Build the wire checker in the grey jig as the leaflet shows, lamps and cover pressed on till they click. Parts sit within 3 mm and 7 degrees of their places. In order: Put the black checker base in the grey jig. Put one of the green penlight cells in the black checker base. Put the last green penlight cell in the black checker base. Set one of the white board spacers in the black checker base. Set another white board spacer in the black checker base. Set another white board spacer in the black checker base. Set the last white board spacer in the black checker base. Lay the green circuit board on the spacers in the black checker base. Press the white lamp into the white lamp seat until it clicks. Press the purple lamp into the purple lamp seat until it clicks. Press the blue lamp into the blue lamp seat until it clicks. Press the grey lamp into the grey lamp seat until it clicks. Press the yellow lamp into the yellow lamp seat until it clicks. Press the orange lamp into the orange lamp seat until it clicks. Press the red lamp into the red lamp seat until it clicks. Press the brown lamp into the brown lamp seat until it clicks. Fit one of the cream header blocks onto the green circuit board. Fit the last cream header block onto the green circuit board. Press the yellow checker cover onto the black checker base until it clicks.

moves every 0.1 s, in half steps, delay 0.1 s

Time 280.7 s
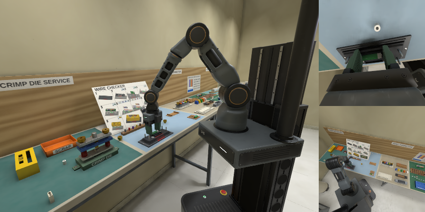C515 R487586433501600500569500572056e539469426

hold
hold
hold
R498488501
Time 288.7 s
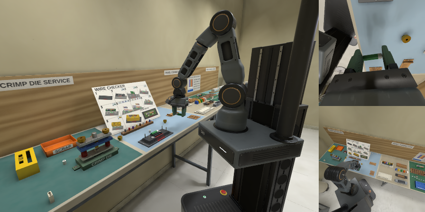C515 R524573460499600500414499551049e569457430

R470500465500464500500
R470500465500464500500
R468498466500464500500
R468498466498464501500
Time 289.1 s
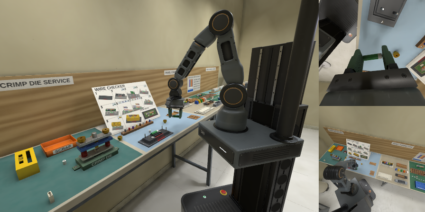C515 R517573453500600501403499524049e566457428

R470500465498464501500
R470500465500462500500
R470500465500462500500
R471500467500464500500
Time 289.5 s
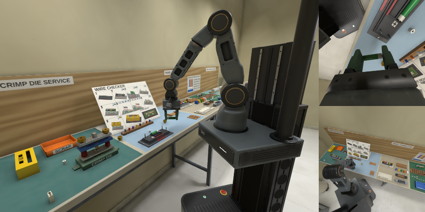C515 R510573445499600500400499495049e563458427

R470500468500464500500
R471500467500464500500
R472500468498464501500
R474500470498464501500
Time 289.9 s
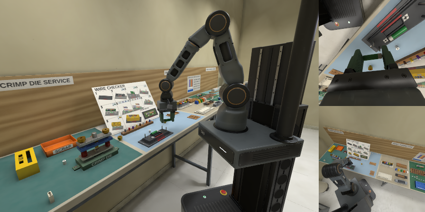C515 R504573437499600500405500468049e559459425

R475502474500464500500
R477502475500464500500
R479504476500464500500
R475516471500464500500
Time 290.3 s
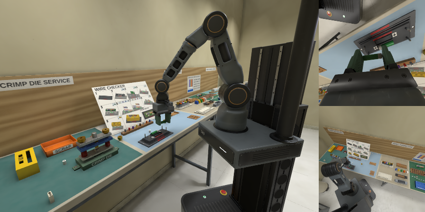C515 R499574431499600500418499443049e555460424

R472526468500468500500
R480530478500478500500
R491528492498488501500
R499516498
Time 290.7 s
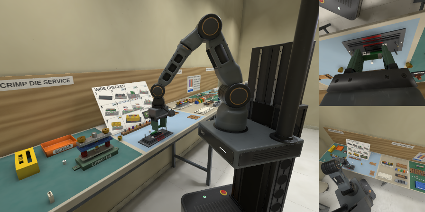C515 R494579426500600500432500427049e548464422

R500504500500500500500
hold
hold
R500502500
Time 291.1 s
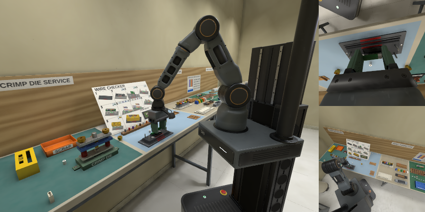C515 R494581426500600499432499426049e547464422

R500504500
R500504500
R500502500
hold
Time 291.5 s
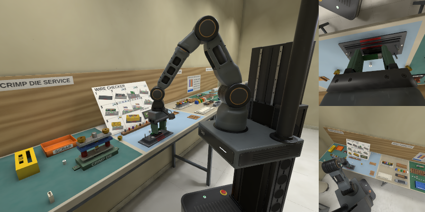C515 R494582426500600499432499426049e547464422

hold
R500500500
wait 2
R501508502
R503516500
R500522500
R500524500
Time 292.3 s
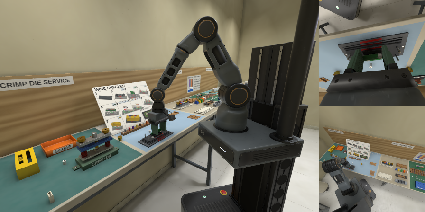C515 R494584426500600499432499426049e544465423

R500524500
R500522500
R500522500497500500500
R500520500497500500510
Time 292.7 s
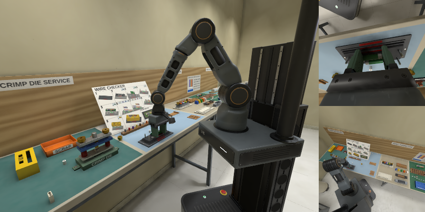C515 R494586426499600500432500427049e543466423

R500512500497500500507
R500506500
R500504500
hold
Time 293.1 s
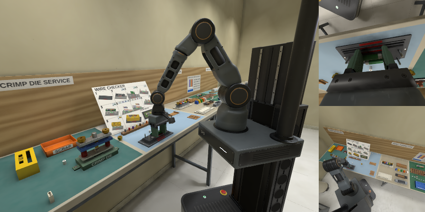C515 R494586426500600500432500427057e543466423

R503504500
hold
hold
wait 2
R502490499
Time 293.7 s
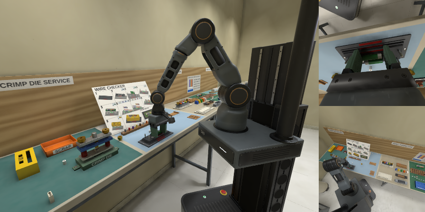C515 R494586426500600499432499427056e543466423

R500478503500500500495
R486472521500504500500
R472476542500510500500
R462482558500514500500
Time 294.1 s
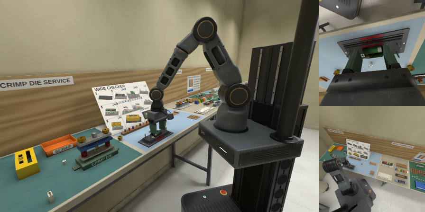C515 R491581431500600499430499429056e545465424

R456488567502518499500
R457492565503516500495
R462496555501512502500
R477506536500508500495
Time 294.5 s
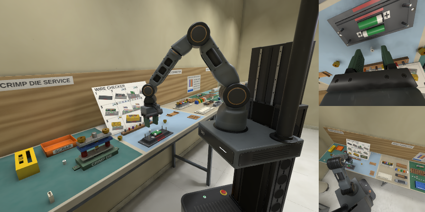C515 R483579443500600500423500437046e542468429

R488516517500504500500
R495514507501502502495
R498508501
R500504500500500500495
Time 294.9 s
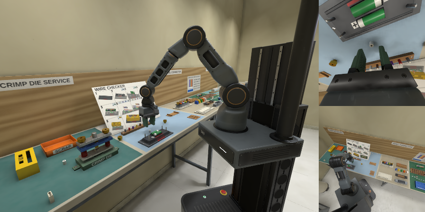C515 R480582447499600500420500439036e538470432

hold
R500502500500500500495
hold
hold
